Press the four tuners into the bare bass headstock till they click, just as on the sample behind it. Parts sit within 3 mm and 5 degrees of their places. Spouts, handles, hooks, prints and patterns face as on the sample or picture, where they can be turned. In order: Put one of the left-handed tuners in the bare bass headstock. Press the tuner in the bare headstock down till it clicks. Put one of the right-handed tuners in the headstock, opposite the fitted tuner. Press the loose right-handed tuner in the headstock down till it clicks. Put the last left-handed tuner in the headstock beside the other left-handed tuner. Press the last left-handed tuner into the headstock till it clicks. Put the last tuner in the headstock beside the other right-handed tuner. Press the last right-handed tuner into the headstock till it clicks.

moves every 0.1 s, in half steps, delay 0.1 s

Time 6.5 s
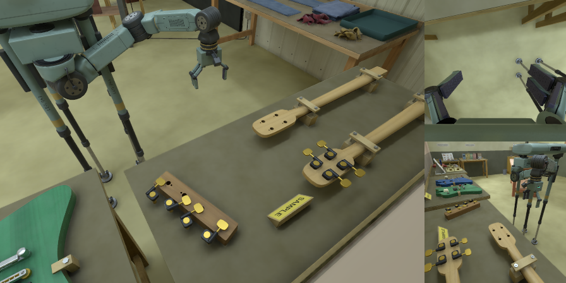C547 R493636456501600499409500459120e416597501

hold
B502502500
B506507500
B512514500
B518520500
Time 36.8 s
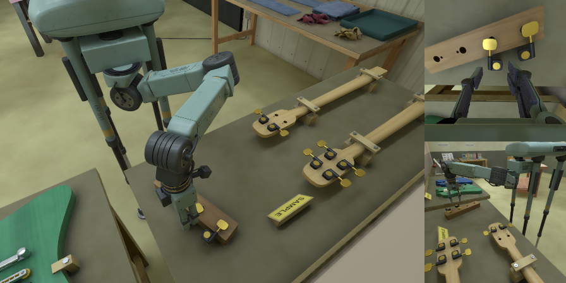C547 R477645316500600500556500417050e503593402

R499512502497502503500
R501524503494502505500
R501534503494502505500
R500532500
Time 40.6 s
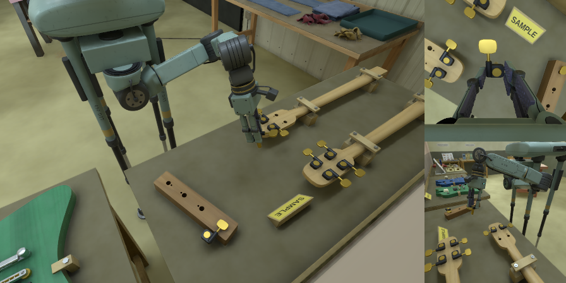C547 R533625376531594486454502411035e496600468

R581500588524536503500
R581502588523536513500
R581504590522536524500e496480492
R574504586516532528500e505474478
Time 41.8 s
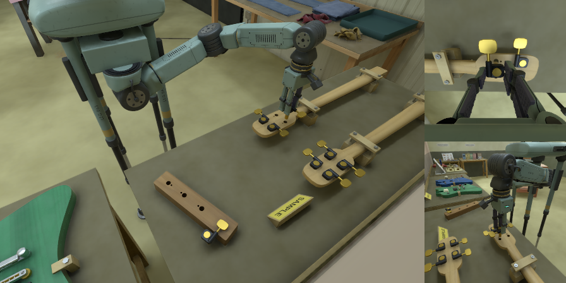C547 R565632411500600500417500445035e496596465

hold
hold
hold
R501506498502502501500
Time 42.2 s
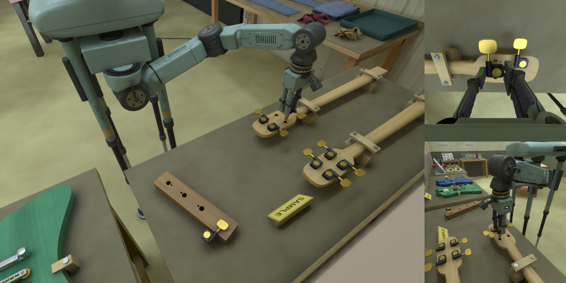C547 R564633411500600500417500445035e496596465

R503510499504504501500
R503510499
hold
hold
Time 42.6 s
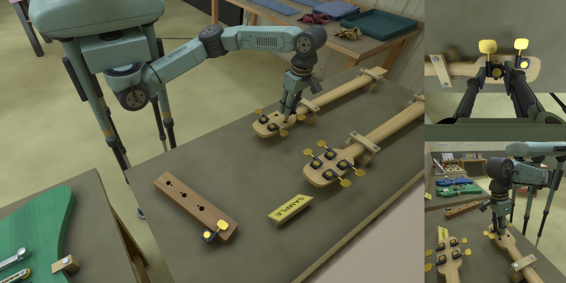C547 R565634411500600502416501446035e497597464

R500500500
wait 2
R500506500
R500512500
R499516502
R499516502
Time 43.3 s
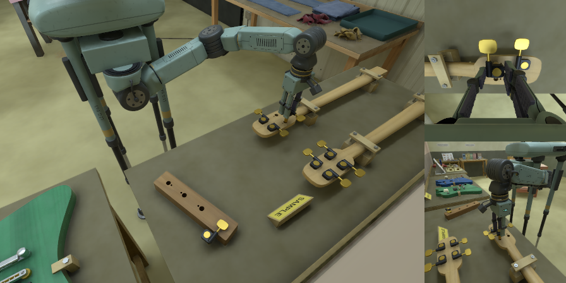C547 R565636411500600502416501446035e497598465

R500520500499500497500
R500524500
R500526500500500500500
R500526500
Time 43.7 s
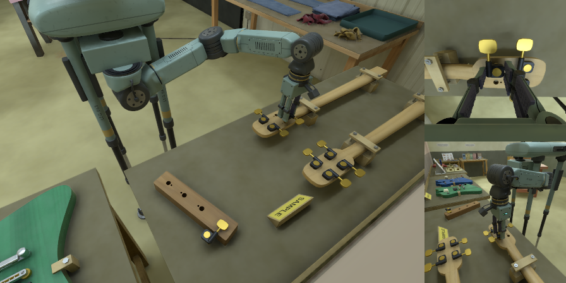C547 R565641411501600501416501446035e497600466

R501520498
R500512500500500500512
hold
R500502500
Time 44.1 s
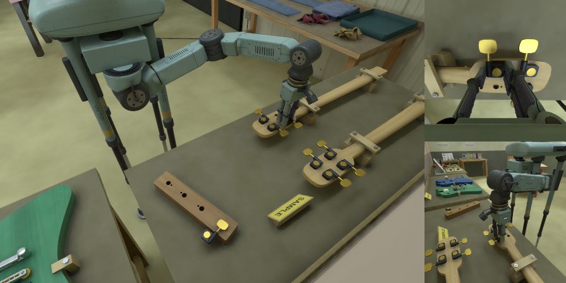C547 R565644411500600501416501446038e497602467

hold
R500498500
R500484500
R498474499500500500460
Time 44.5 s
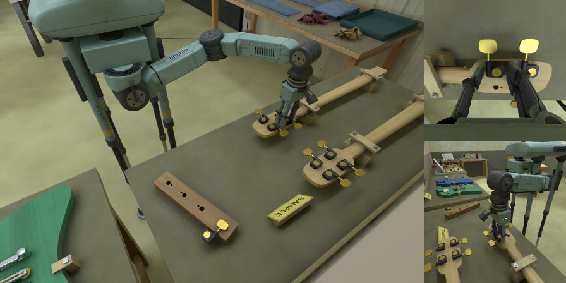C547 R565644411500600501416501446047e497601466

R496480499498498499460
R497494497497498501460
R498502499497498501460
R500504500500500500464
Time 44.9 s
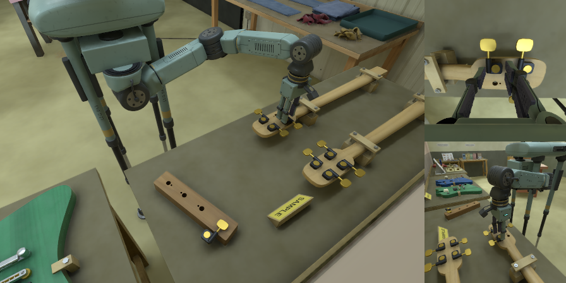C547 R564641410500600500416500446031e496600467

R500504500
R500508500
R500514500
R500520500
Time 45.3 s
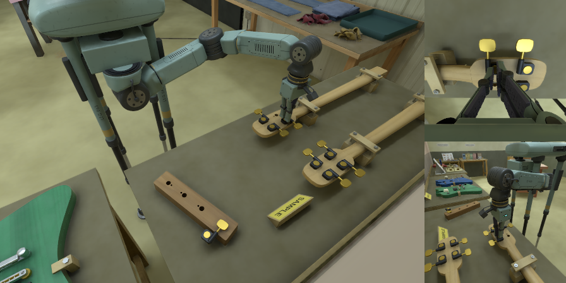C547 R564642411500600500416501446000e496601467

R500522500
R500530500
R500538500499500502500
R500544500
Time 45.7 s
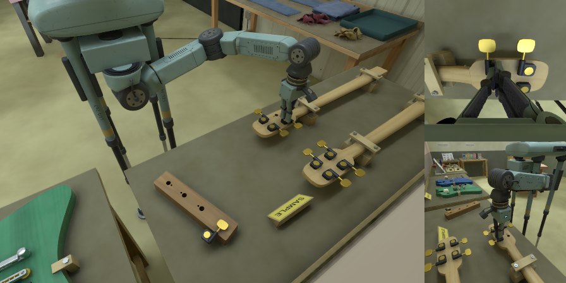C547 R564643411502600500416501446000e496601468

R500544500
hold
hold
R501520498
R501496498501500503540
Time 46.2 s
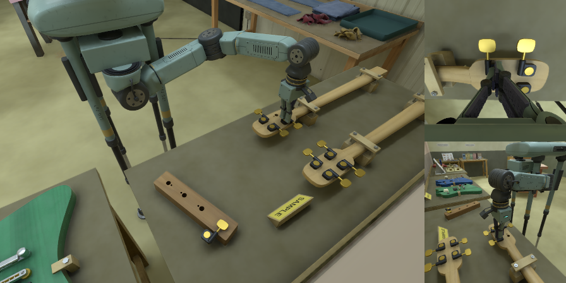C547 R564643411502600500416501446000e496601467

R495464490501506498540
R484436476499514491540
R463444444497522476540
R445472416496526465533
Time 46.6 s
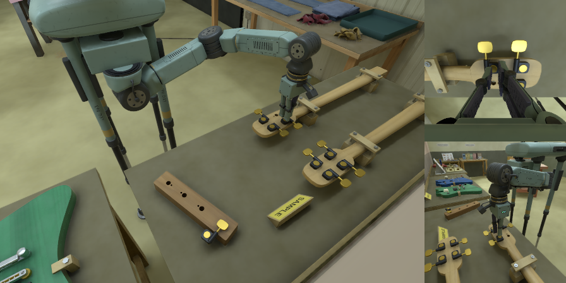C547 R562635407506600499413505451021e494596468

R435490400494530465500
R430494394493532469500
R427496391495534477500
R427496391498536487500
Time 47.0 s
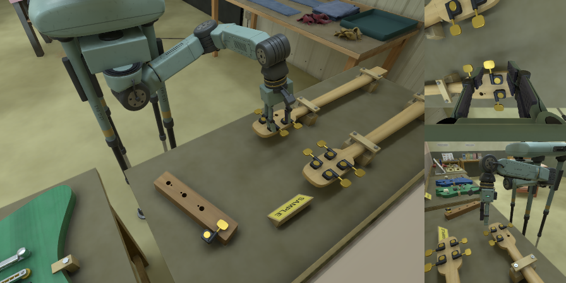C547 R548632386530595492408526471050e493594469

R430498396500538494500
R428502394501538498500
R428504394502538501500
R426504395503538499500
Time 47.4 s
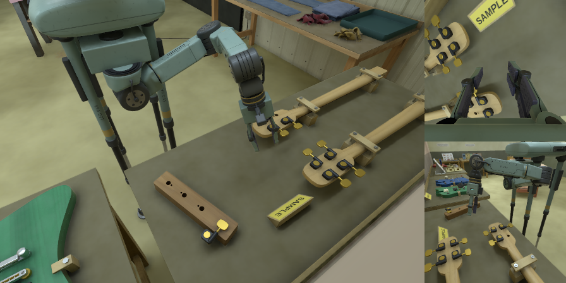C547 R532632363531594484405531497050e498593458

R426506395503538499500
R429508398502536501500
R428510396503536503500
R430512396507534504500
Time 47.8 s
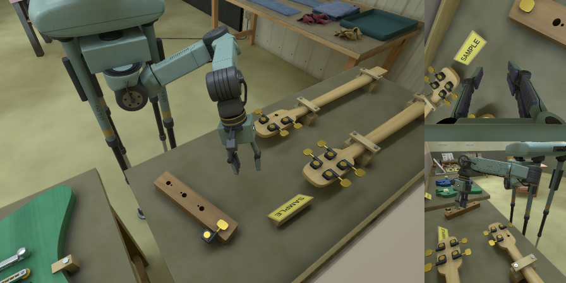C547 R517633340526594478408531524050e503591440

R429514398514534509500e516506381
R429514398519532514500
R428516400522528515500
R436516411523524513500
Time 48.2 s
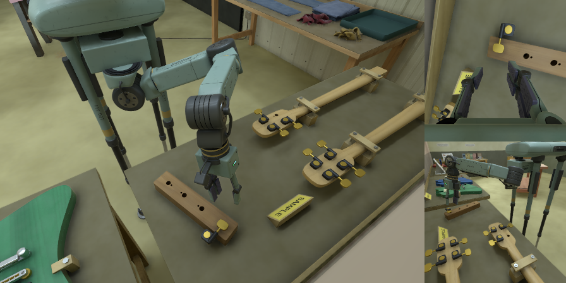C547 R501636318513598485415519549050e504592412

R451524435520520510500
R474536463513512506500
R491534482505506504500
R498522493
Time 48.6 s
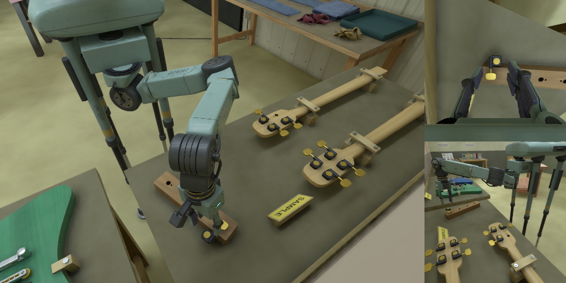C547 R492642306505600497421506561050e502595396

R502512501
R501508503498500499500
R502504501
hold
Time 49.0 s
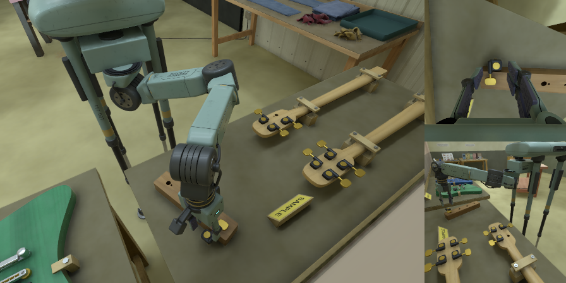C547 R492645306505600496421506561050e502596397

hold
hold
R503514499
R504526499
R503534499499500502500
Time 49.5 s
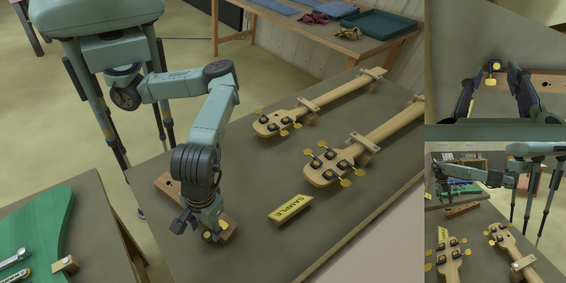C547 R493647306505600496421507561050e503597397

R501532498
R501526498
R503518499
R500508500
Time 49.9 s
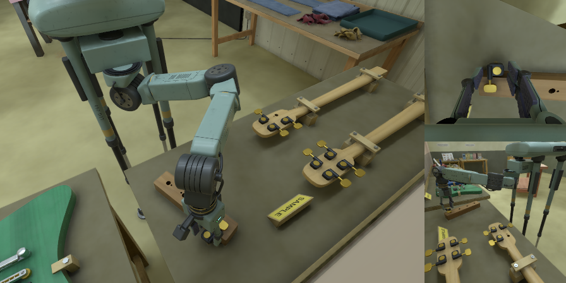C547 R493653305504600496421506561050e504600397

R500502500
hold
hold
R500500500500500500460
R500500500500500500460
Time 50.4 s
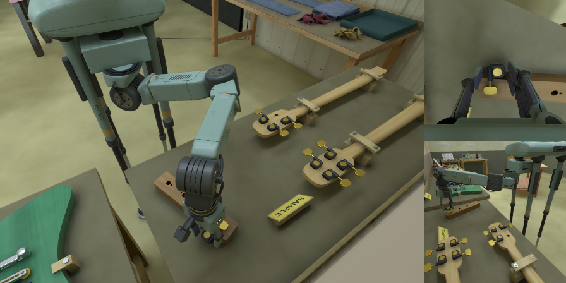C547 R493653305504600495421506561050e504600397

R500500500500500500460
R500500500500500500460
R500500500500500500461
hold
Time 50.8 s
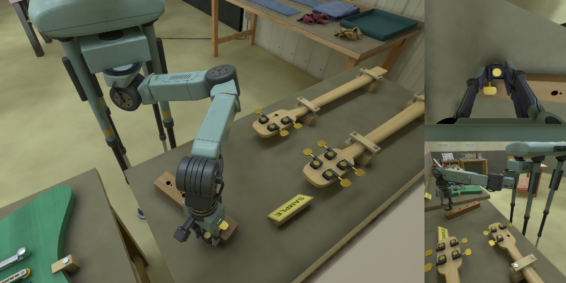C547 R493653305504600495421506561036e504600397

hold
hold
R500496500
R500476500500498500500
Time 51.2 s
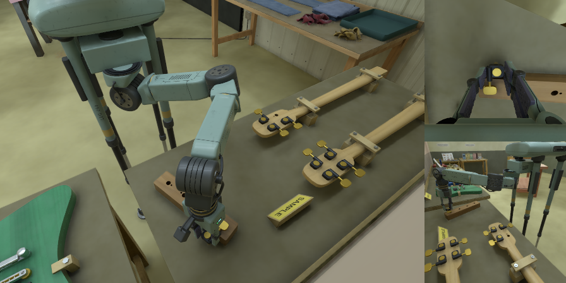C547 R493653305504600495421506561036e504600397

R500452500500496500500
R499434502500492500500
R503424509498488499500
R519430533489482495500
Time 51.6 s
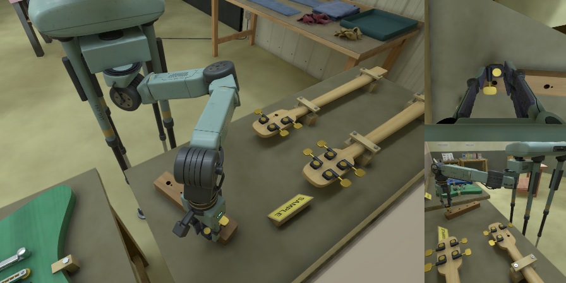C547 R493642306504600495418506557035e502594398

R537442562482478490500
R551460585479476487500
R558474598479474487500e513500634
R561482605481470488500e513528628
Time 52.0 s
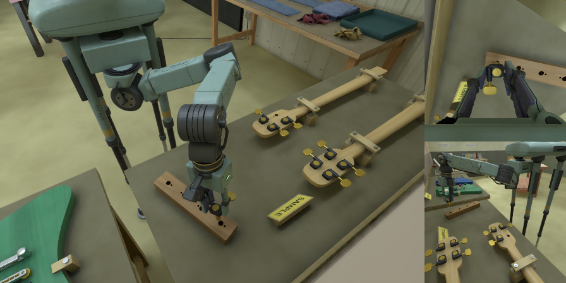C547 R502631320514598483411520541035e504590422

R563484608485468489500e503528618
R565484608492466493500e491516608
R563484608497466497500
R561488607498466499500
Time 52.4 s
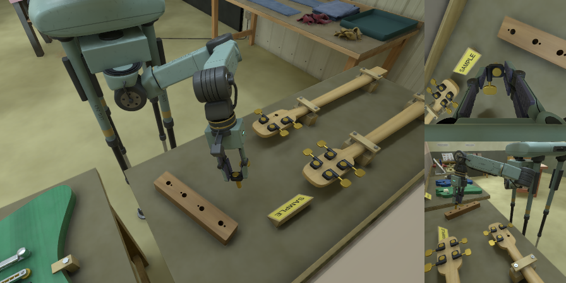C547 R515627343525594478406529517035e503594446

R562490609500466500500
R562492611500466500500
R562492609500466500500
R562494609499466502500e459494571
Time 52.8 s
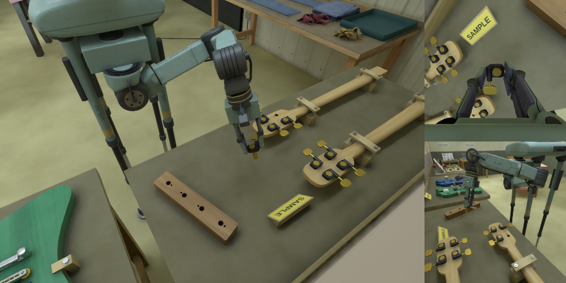C547 R528625366530594484405529493035e497595463

R564496612499466502500e459494565
R560498609503468505500e467500551
R560500609503468511500e476502537
R560502609504470520500
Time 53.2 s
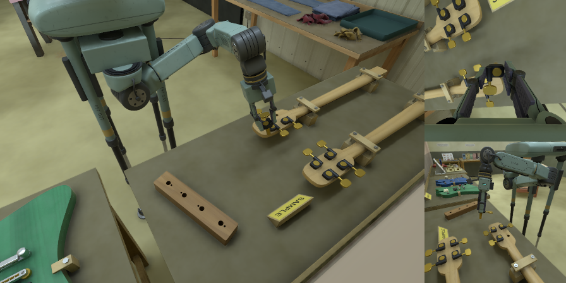C547 R541625390530595491408526470035e489595475

R560502611506470527500
R557502606507474531500
R552504596505476531500
R537516568503482524500e509496486
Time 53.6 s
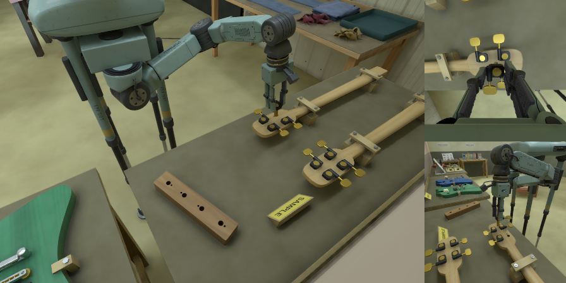C547 R554625413510599498413508452035e489595475

R522528543503488516500e507500490
R509530518502496507500e505506497
R503522503
R500512500
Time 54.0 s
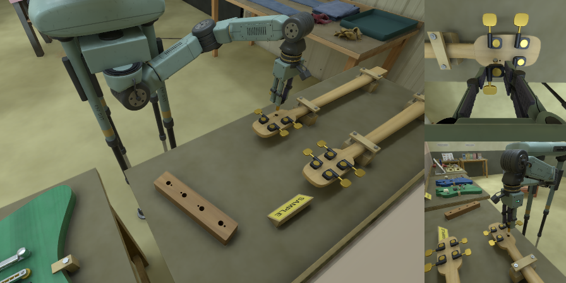C547 R558631421500600500416500446035e490596474

R500508500
hold
hold
hold
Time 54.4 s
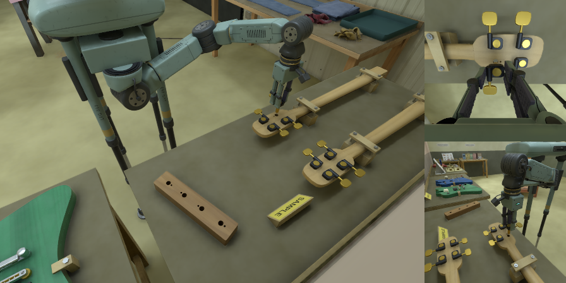C547 R558632421500600500416500446035e490597475

R501508498
R501514498499500497500
R501512498
R500506500
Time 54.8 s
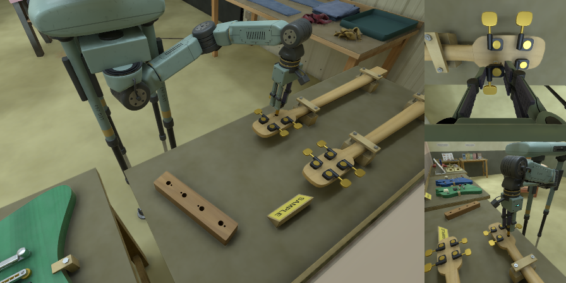C547 R558634421501600499416501446035e490598476

hold
hold
hold
R500502500
R500508500500502500500
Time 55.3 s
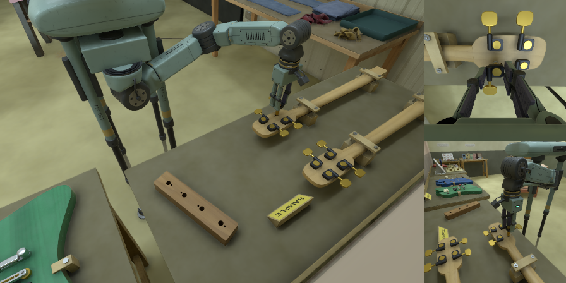C547 R558635421501600499416501446035e490598476

R500512500
R500514500
R500518500
R500524500
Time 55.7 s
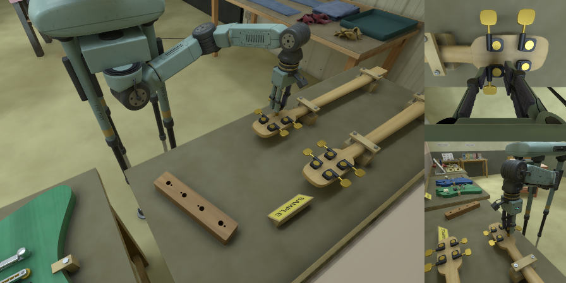C547 R558638421501600499416501446035e490600476

R500528500
R500528500
R500520500
R500512500500500500512
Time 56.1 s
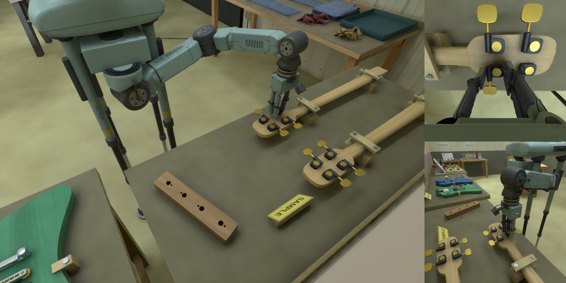C547 R558643421501600499416501446035e490602477

hold
hold
hold
R500498500
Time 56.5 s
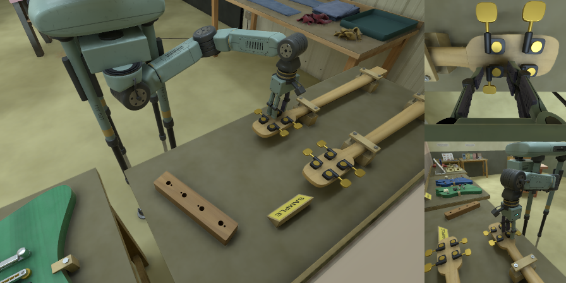C547 R558644421501600499416501446048e490603478

R500486500
R498476499500500500460
R498482499501500503460
R498496499501498503460
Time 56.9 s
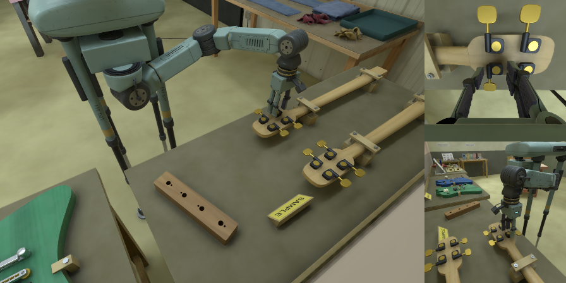C547 R558640421501600500416501446040e490601477

R498504499501498503460
R498504499
R500504500
R500506500
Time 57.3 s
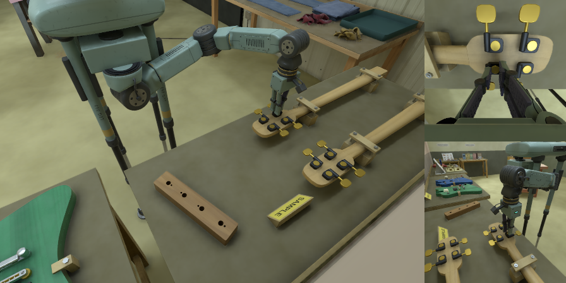C547 R558641421500600500416500446006e490601476

R500514500
R500520500
R500522500
R500528500
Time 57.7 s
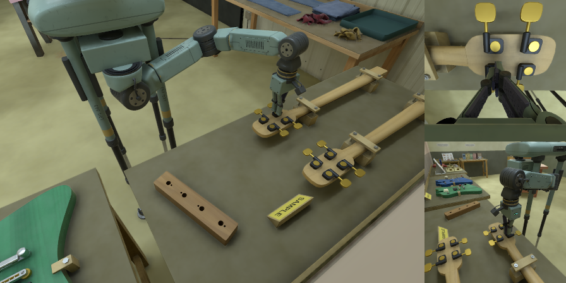C547 R558643420500600500416500446000e490602477

R500536500
R502542501
R502542501
hold
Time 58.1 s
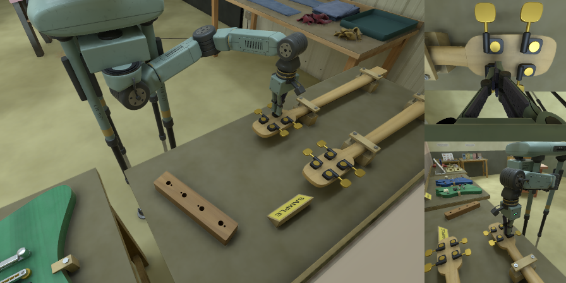C547 R558643420501600500416501446000e490602477

hold
R500516500
R500496500
R500492500e502512501
Re511530497
